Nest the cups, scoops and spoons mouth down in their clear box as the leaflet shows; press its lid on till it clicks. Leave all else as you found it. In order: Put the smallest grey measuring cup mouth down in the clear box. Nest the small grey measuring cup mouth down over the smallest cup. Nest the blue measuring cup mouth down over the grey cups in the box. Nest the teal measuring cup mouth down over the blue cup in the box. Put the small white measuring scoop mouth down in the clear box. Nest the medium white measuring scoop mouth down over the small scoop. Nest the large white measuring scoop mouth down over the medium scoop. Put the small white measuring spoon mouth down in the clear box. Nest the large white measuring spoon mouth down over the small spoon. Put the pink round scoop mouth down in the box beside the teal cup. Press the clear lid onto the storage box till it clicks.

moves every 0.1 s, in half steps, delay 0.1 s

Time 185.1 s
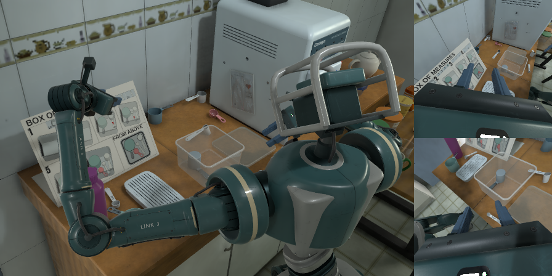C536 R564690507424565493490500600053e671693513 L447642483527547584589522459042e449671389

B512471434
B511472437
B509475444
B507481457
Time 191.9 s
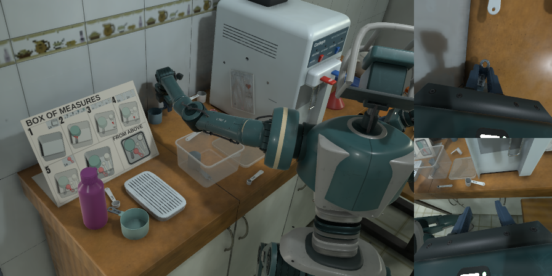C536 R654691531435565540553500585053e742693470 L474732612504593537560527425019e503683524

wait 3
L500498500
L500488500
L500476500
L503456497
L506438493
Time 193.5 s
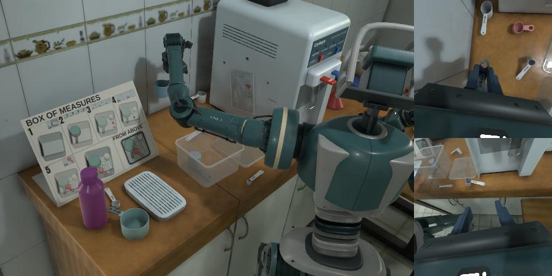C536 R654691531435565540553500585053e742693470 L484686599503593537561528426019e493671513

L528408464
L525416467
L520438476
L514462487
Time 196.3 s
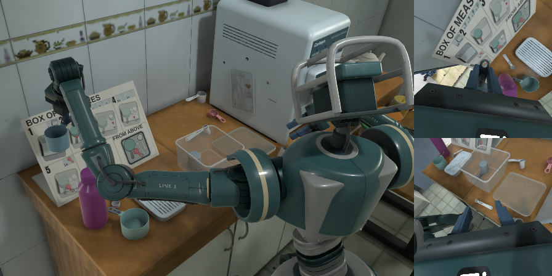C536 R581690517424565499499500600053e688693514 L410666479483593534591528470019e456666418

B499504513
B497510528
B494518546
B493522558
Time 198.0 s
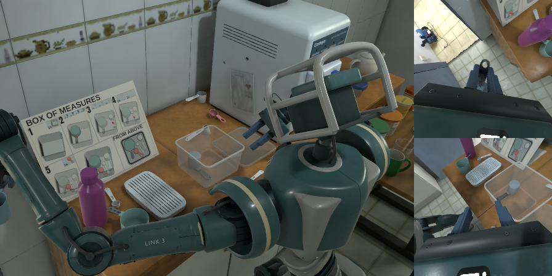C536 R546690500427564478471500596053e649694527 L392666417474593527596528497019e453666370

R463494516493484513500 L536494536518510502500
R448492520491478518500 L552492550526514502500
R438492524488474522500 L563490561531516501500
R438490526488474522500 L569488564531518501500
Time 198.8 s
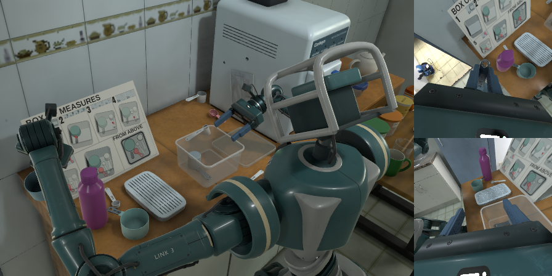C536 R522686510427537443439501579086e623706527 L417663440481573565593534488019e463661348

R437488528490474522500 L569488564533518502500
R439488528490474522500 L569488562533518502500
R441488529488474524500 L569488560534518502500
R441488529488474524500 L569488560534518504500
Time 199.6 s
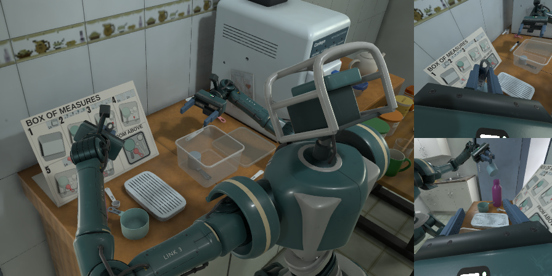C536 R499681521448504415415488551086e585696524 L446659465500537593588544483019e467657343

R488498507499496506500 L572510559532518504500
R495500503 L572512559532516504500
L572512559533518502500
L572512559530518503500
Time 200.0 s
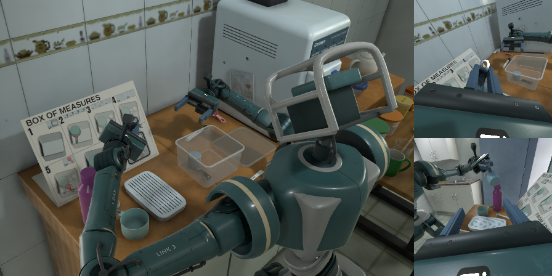C536 R495681523453500412413485547086e578690522 L462661477512513598585550483019e463662349

L574514560530518503500
L574514558532518504500
L569514554532518504500
L571512553532518504500
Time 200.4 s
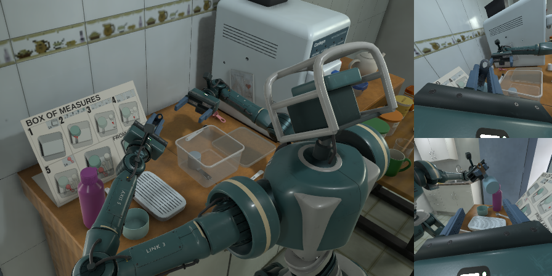C536 R495681523452500412413485547086e578690523 L478663490526490596582556484019e456679362

L569512552530516503500
L567512547528516503500
L551510535520512501500
L534506523514508501500
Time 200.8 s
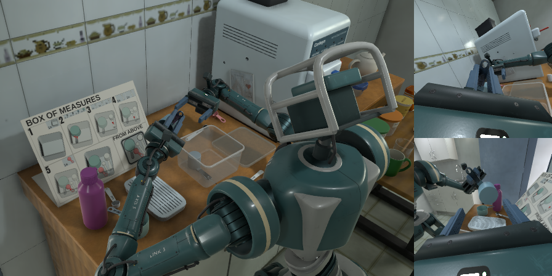C536 R495681523452500412413485547086e578690523 L493665501538468587579561488019e463708382

L517504513
L507500504502502500500
hold
hold
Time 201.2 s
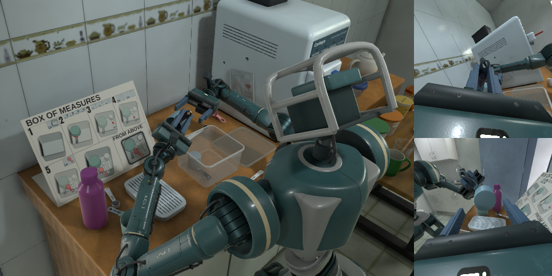C536 R495681523452500412413485547086e578690523 L498666504541463583578562489019e467715389

R497500497498498500500
R490502491
R483502484498496500500
R481504479498496501500
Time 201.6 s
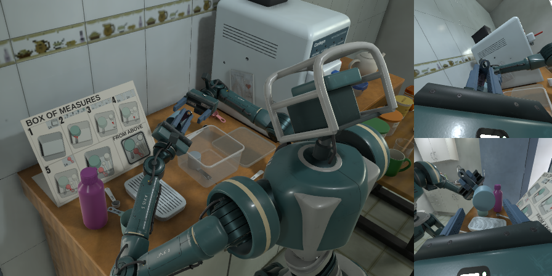C536 R494681522453499412413486546086e577689522 L498666504541463583578562489019e467715389

R478502472
R480500466
R482500465
R483500469
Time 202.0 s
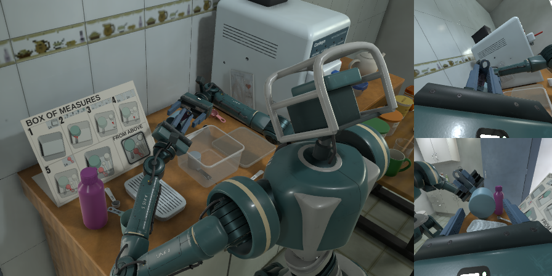C536 R489681514455498411412485545086e574691519 L498666504541463583578562489019e467715389

R487500478
R493500486
R498500493
hold
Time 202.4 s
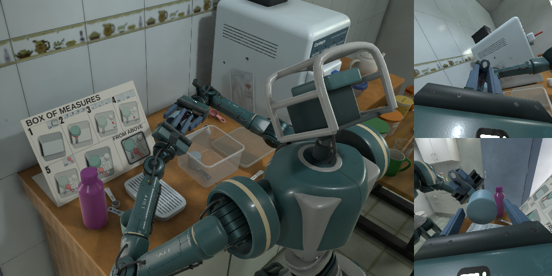C536 R487681511455498411412485545086e574693518 L498666504541463583578562489019e467715389

hold
R500500500498498500465
hold
R500498500500500500500
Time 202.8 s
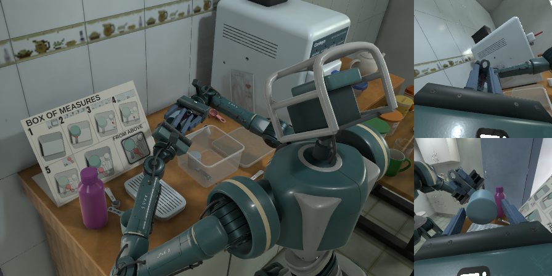C536 R487681511455497411412486545071e573692518 L498666504541463583578562489019e467715389

hold
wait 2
L500500500
hold
L500500500500500500523
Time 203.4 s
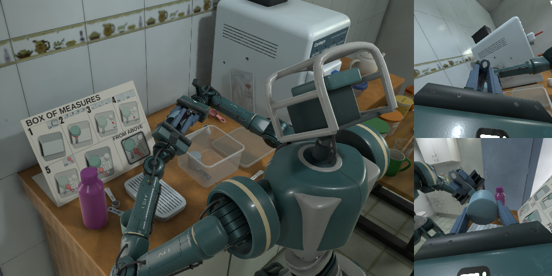C536 R487681511455498411412486545059e573692518 L497666504541463583578562489019e467715389

hold
hold
hold
hold
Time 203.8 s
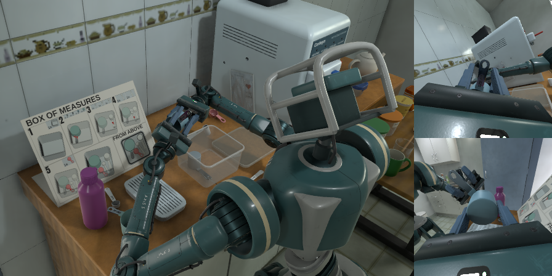C536 R487681511455498411412486545059e573692518 L497666504541463583578562489042e467715389

hold
L497502495
L493506486
L490508481497502495500
L488506483495502488500
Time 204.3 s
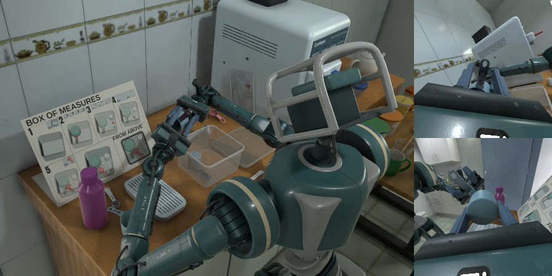C536 R487681511455498411412486545059e573692518 L497666503541463584578562490042e468715387

L489498493493500480540
L493488511491502471540
L496482524489502468540
L497480530488502466540
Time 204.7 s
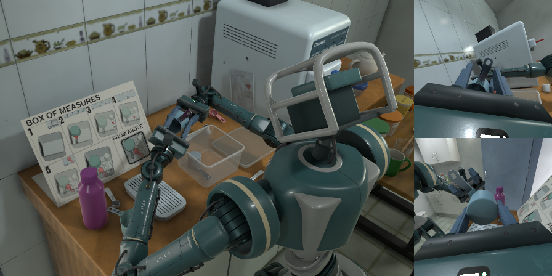C536 R487681511455498411412486545059e573692518 L495666502537462585586549485051e467714385

R501500502 L497478530486502464540
R504502507502500500500 L497478530486502464539
R509504515507498498500 L497480530486502466500
R511508521514498495500 L497482530486500466500
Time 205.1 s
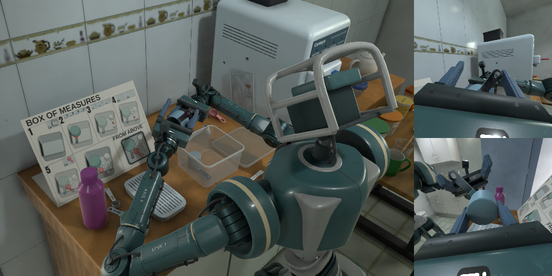C536 R487681511455498411412486545059e573692518 L494661508528462588595523479087e462708391

R511510521520496495500 L495490528484498465500
R512514517529494493500 L494500523481498467500
R511518515533492492500 L489510518481498469500
R511518515533492492500 L488516514481496469500
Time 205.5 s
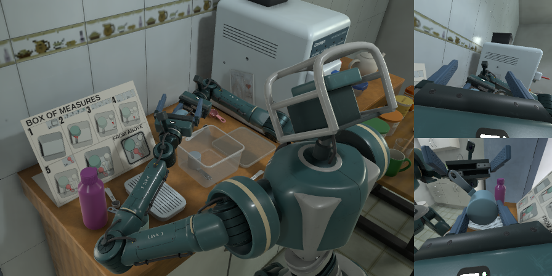C536 R490684515458513410410483540059e573685520 L493659515519468593597494478108e457700396

R511518515535494490500 L488522514479494470500
R510518517535494490500 L488524514479494470500
R510518517535492490500 L488522514479494470500
R510518517533492490500 L488522514479496470500
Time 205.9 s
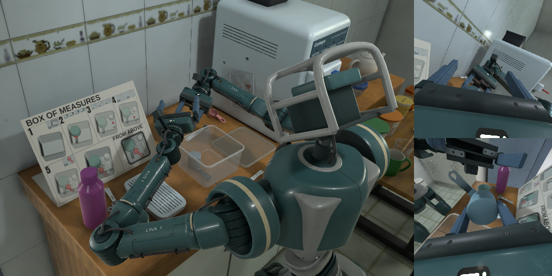C536 R492688519464539415407480530059e571677522 L491663518509479597594469484108e455694398

R512516519533494492500 L489524512479494470500
R512516519535494492500 L488528507477492469500
R512516519535492490500 L487532501476490471500
R510516519533492490500 L484538496475488475500e499494504
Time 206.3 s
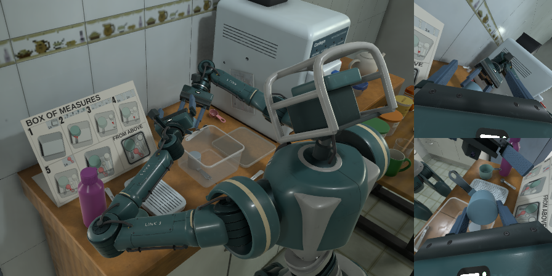C536 R494692523472562427404480520059e571671522 L488669521502495600584446496108e453690400

R510516519533492490500 L483540492475486477500e499498504
R512516519533492490500 L484542490475484477500e497494503
R511514521535494490500 L483544487475484477500
R511512521535494492500 L483544485475484477500
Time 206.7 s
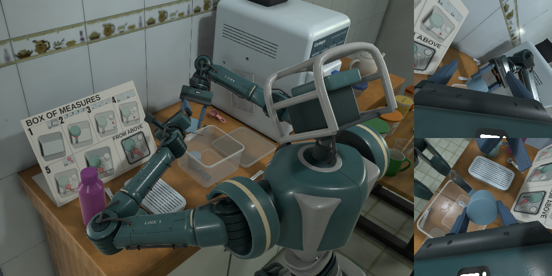C536 R497695527482581444402484509059e571668522 L485678519492515599572433516108e453689401

R511514521533492492500 L485544484475484477500
R511514523533492490500 L485544484475482477500
R511512523535494490500 L484542482475482477500
R511512521535494492500 L483540475474480479500
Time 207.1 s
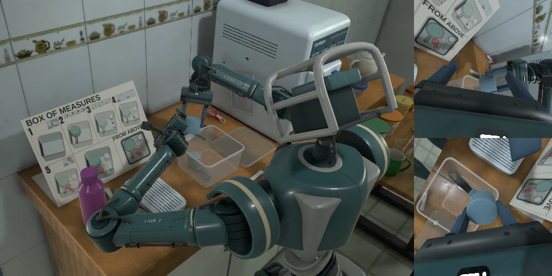C536 R499699533491595470400490499059e573665524 L481689515484538591554426540108e453687402

R511512521531492491500 L483538467473478483500
R509510521529494491500 L481536458475478485500
R506506516527494492500 L481536454474476487500
R505504512520496495500 L481536452474474487500
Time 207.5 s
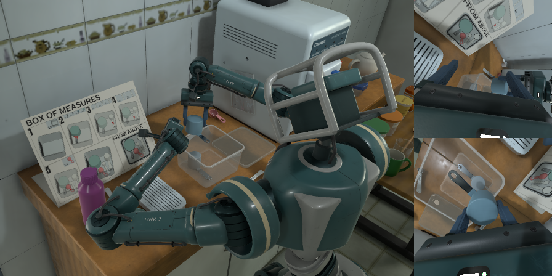C536 R501701537497599490400497493059e574664524 L477696509477555580539429560108e452686402

R504502507 L481534450474474487500
R501502504502500499500 L481534450474476487500
R500500500 L483534451474476487500
L484532449472474489500
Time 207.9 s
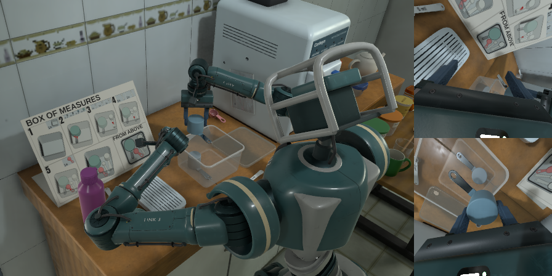C536 R502702539500600500400500491059e574664525 L472705497469574560516442580108e452685401

L484526447473474491500
L485520443475474492500
L485516435475472494500
L488510431474472498500
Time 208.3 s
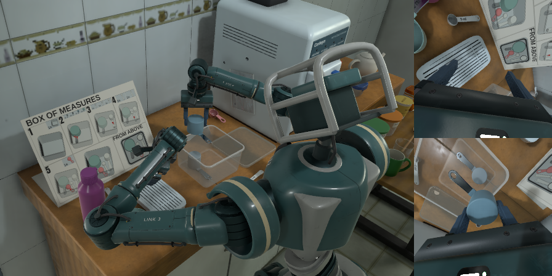C536 R502701539500600500400500491059e574664525 L469711484464586537495459591108e452684400

L490506432474472498500e493470494
L491504430472472497500e490454491
L491502430474472498500e491454487
L491504430474472498500e493462486
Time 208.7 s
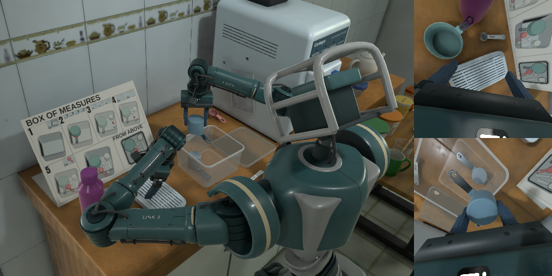C536 R502702539500600500400500491059e574664525 L466712469461591511475478594108e450676398

L492504432474472498500e494464484
L491502436476474498500e497472487
L495500447480478499500e498478491
L497502462486486499500e500480494
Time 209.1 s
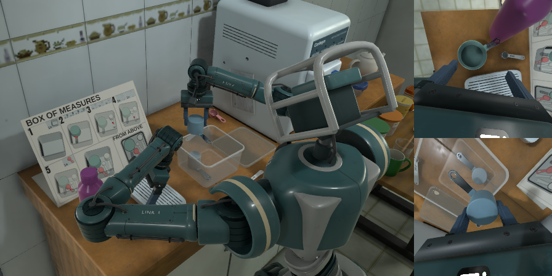C536 R502702539500600500400500491059e574664525 L464713454462591487456495590108e449670395

L497500479492492500500e498484491
hold
hold
hold
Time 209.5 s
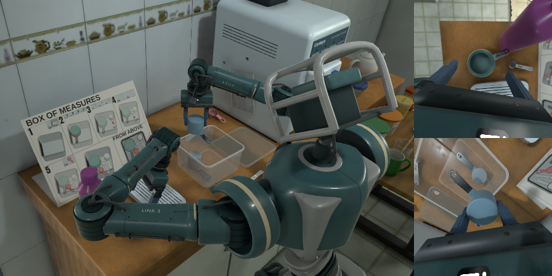C536 R502701539500600500400500491059e574663525 L464713450463591480451500587108e449668394

hold
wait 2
L501500502
hold
hold
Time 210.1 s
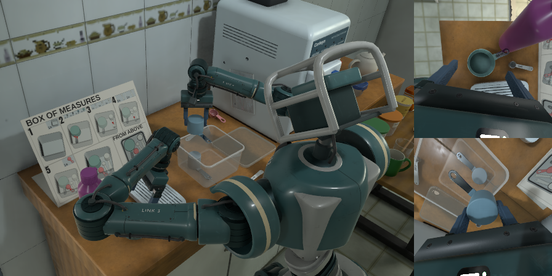C536 R502702539500600500400500491059e574664525 L464713451463591480452500587108e449668395

hold
R500502490 L500510500
R502504476 L500524500e500496500
R502506459501500502500 L499540498500498500500e499492496
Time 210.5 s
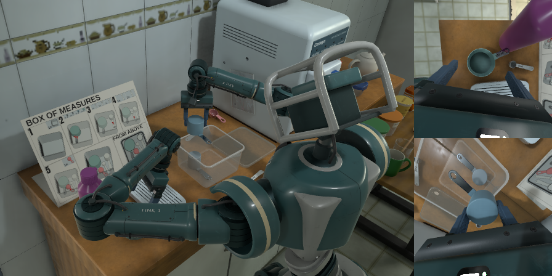C536 R502702536500600500400500491059e575665525 L464716451463591480452500588108e449668395

R504510450e516504510 L497548497e499488498
R504522451 L497552497
R503538462500500500500 L495546497
R501552480 L491538494
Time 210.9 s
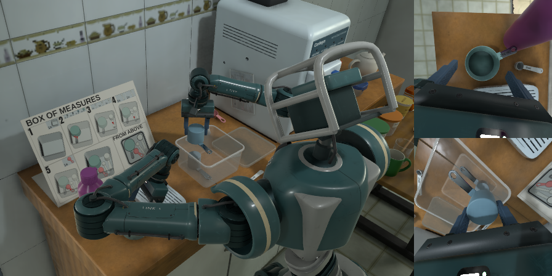C536 R503707526499600501400499491059e577668527 L463726450463591479451500587108e449668394

R501556494 L489530493
R500550500 L491522496500498500500
R500542500 L495514497500498500470
R500530500 L499506498
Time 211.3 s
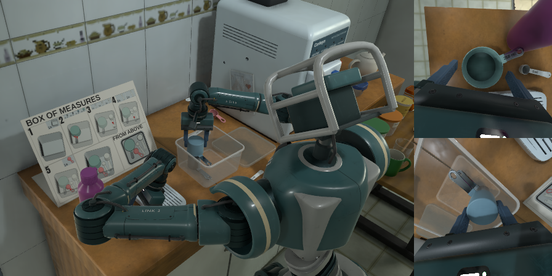C536 R503718525499600501400499491059e578673527 L461731449463591479450500587103e449670393

R500522500
R500514500
R500510500
hold
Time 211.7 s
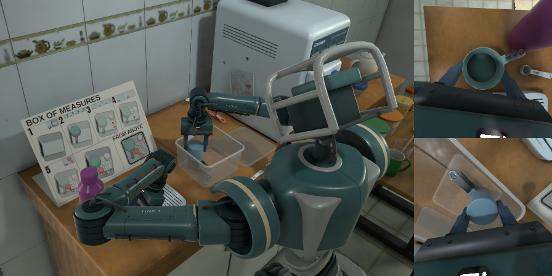C536 R503721525499600501400499491059e579675527 L461732449463591479450500587084e449670393

hold
L500500500500500500494
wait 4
R500506500 L506490501
R500516500 L514480501
R500526500 L524464504500500498500
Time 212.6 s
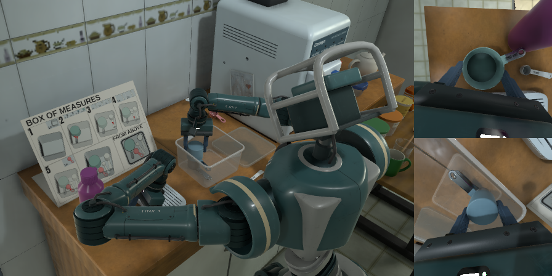C536 R503722525499600501400499491059e579675527 L462731449463591479450500587084e449670393

R500532500 L532454506501500496500e499472514
R500530500e500512498 L532452512502502490500e499462512
R502526500e500514498 L529454517504502483500e503468505
R500518500 L523462524507500473500
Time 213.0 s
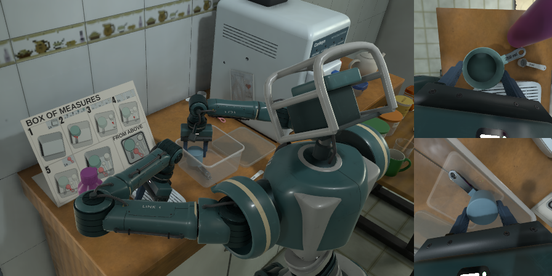C536 R503728525499600501400499491059e579678526 L468722450466592480451501587084e449665395

R500510500 L516470527508500467500
L513472530509502463500
R500502500500500500510 L513472530511502464500
R500500500500500500507 L515470531511500464500
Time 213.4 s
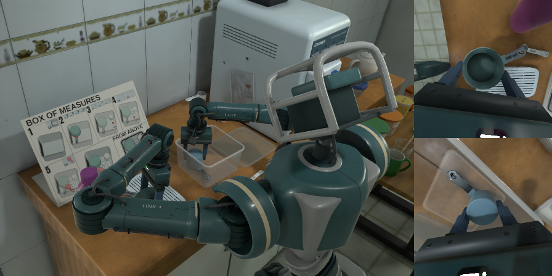C536 R503731525499600501400499491059e579680526 L472714457492599486453509588084e449662393

L515468531509500463500
L513470530509502463500
L513470530511502464500
R500494500 L514468528511502464500
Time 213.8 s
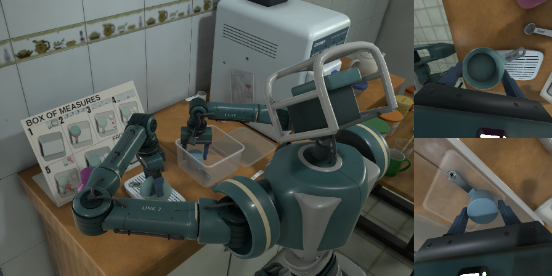C536 R503731525499600501400499491066e579680526 L476707463520598493457515589084e449663393

R500486500 L513466530509502463500
R500472500 L513466530509500463500
R500454500 L513466530509500463500
R500434500 L512466528511502464500e499504514
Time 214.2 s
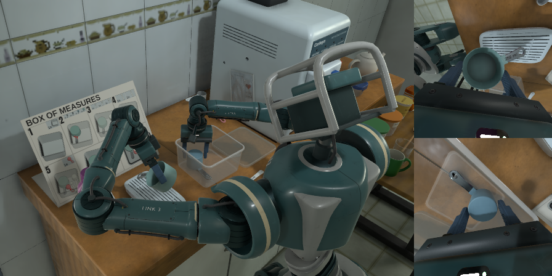C536 R503728525499600501400499491066e579678527 L478700469544590498462520590084e449664395

R499422498500498502540 L512464528511502464500
R498426493498496508540 L511464530509500463500
R495438488494496515540 L511464530509500463500
R494458484490494522532 L511462530509502463500
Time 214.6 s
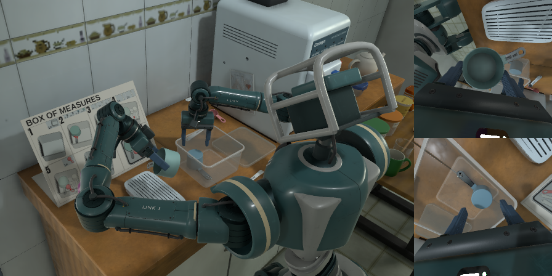C536 R503711524494600500401494489083e580670528 L481692476570572504470524592084e449667400

R493474480489492528500 L512464528509502463500
R492482475488490532500 L510466527509500465500
R492482475487490534500 L506468524508500469500
R492482475488490532500 L506474518508502477500
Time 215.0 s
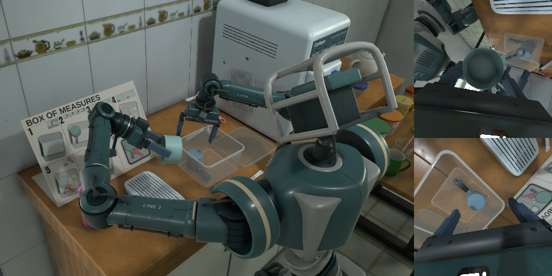C536 R501705520476597492404475485110e587673531 L483684482585552507477525594084e450670404

R492482475486490532500 L503484511506500485500
R492482473486490532500 L503494505
R492480473487490534500
R494480474487490534500 L500498500
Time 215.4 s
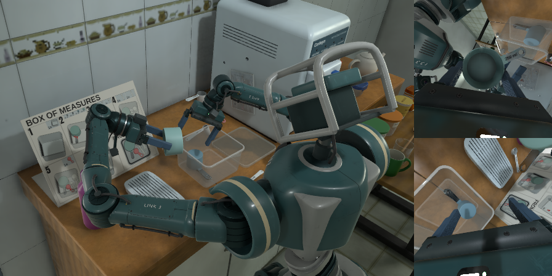C536 R500701515454587480415451482110e595679534 L484681484591541509480524595084e450672407

R494480476488490532500
R494480476488490532500
R494478474488490532500
R496478474488490532500
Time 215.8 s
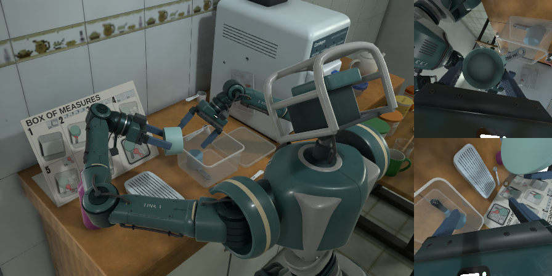C536 R498696509436570468432429481110e602687534 L484680484591541509480524595084e450672407

R496478476487490534500
R496478474486490533500
R496478474488490532500
R496476474488490532500
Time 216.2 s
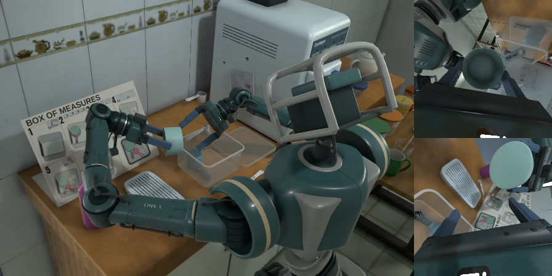C536 R498691503424549457453413485110e607696531 L484680484591541509480524595084e450672407

R496476474488490532500
R498476475487490534500
R500478475488490532500
R499478477488490530500
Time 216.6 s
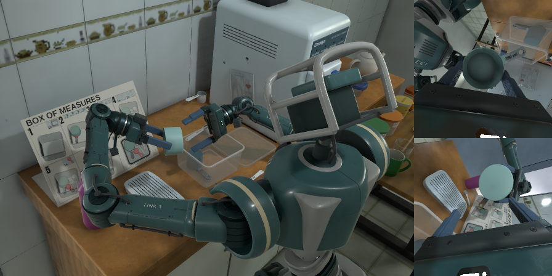C536 R497685497418521446480402491110e609708525 L484680484591541509480524595084e450672407

R499480479489492528500
R499484485491494520500
R500490492495496513500
R499496496
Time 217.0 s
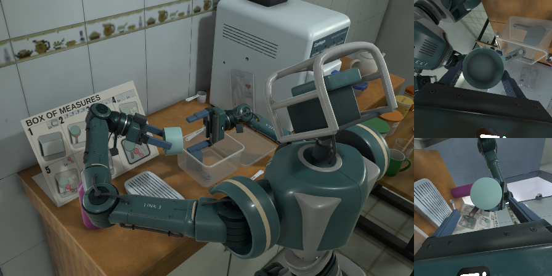C536 R497681493419503441498400498110e608715520 L484680484591541508480524595084e450672407

hold
hold
hold
R497498495
R490496491
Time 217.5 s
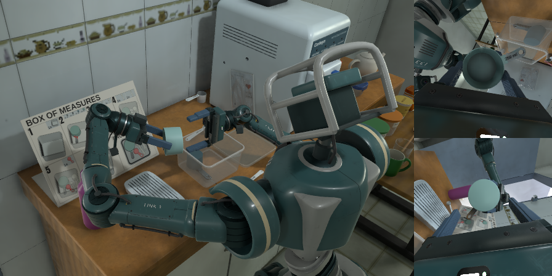C536 R497681493420501441500400498110e608715520 L484680484591541509480524595084e450672407

R483494487
R477494484
R470496478502500500500
R467498475
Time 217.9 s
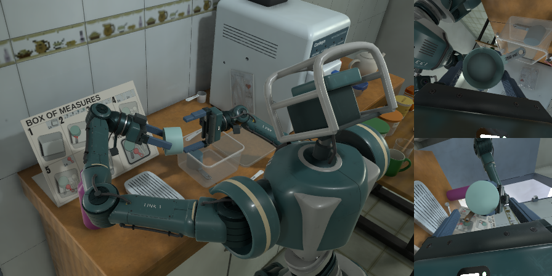C536 R494679490420501441500400498110e604714519 L484680484591541508480524595084e450672407

R469498476
R472500479
R479502486
R488500491
